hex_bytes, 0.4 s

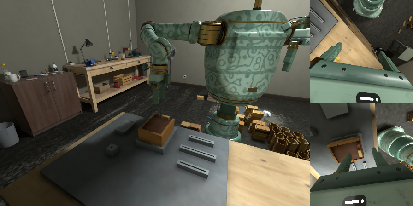R 20 241 586, 0 100 0, 46 0 89, 60. L 518 88 500, 0 100 0, 98 0 18, 110. Base. Camera 1274, 0 41 91, 100 1 0

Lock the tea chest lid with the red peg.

80185D6D9800800800738800800800800800800000800800800
